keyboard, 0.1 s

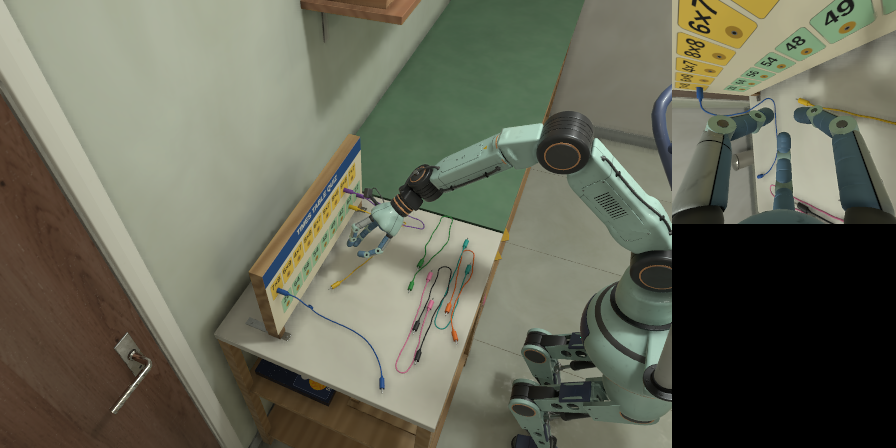R -7 1062 897, -74 62 -26, 61 78 13, 28, tips 0 -22 147, 19 11 147, -19 11 147. Base. Camera 1198, -4 73 68, 100 6 0

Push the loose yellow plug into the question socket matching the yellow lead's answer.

> a8 f18 s1 i1 q2
